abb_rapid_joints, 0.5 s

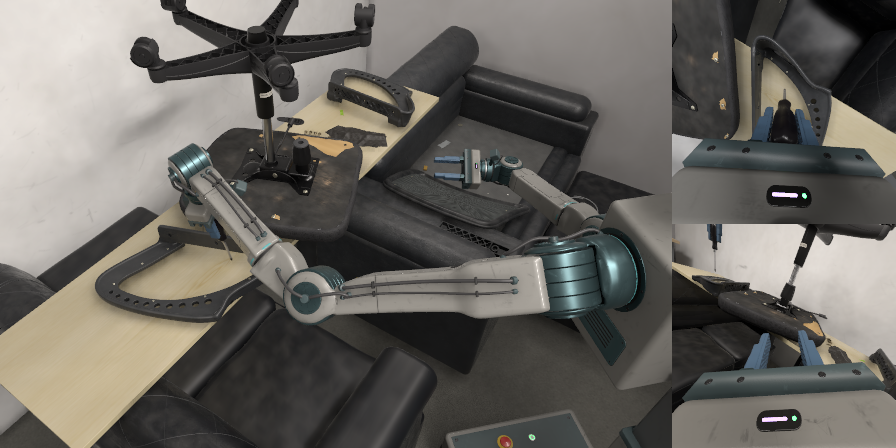R joints 45 -16 37 83 -63 -125, 763 158 917, 25 97 2, 86 -23 45, 40. L joints 43 64 55 55 -107 -143, 514 795 1033, 15 -10 -98, -91 37 -18, 30. Torso joints 742. Camera -366 684 1865, 70 -13 -70, -19 -98 0
T_ROB_R: MoveAbsJ [45.0,-15.9,37.2,83.3,-63.3,-125.0], vmax, fine, tool0;
T_ROB_R: g_MoveTo 40.0;
T_ROB_L: MoveAbsJ [42.5,64.2,54.5,55.4,-106.9,-142.9], vmax, fine, tool0;
T_ROB_L: g_MoveTo 30.1;
Set_torso [741.6];

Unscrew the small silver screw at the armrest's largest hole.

T_ROB_R: MoveAbsJ [44.9,-15.9,37.4,83.3,-63.3,-124.9], vmax, fine, tool0;
T_ROB_L: MoveAbsJ [50.3,60.5,39.8,35.2,-104.3,-165.0], vmax, fine, tool0;
T_ROB_L: g_MoveTo 0.5;
